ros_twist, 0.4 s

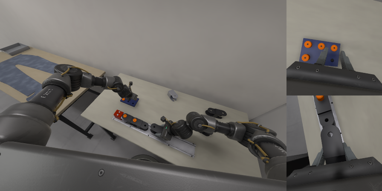R 354 -75 69, 19 47 -86, 93 -36 1, 52. L 618 152 71, 45 -18 -88, -37 -93 0, 39. Base. Camera 125 10 745, 61 7 -79, 12 -99 0

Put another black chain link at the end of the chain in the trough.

right_twist: {linear: {x: 0.000, y: 0.020, z: -0.064}, angular: {x: 0.00, y: 0.01, z: 0.09}}
right_gripper: {position: 0.039}
left_twist: {linear: {x: 0.000, y: 0.000, z: 0.000}, angular: {x: 0.00, y: 0.00, z: 0.00}}
left_gripper: {position: 0.039}
cmd_vel: {linear: {x: 0.000, y: 0.000}, angular: {z: 0.000}}
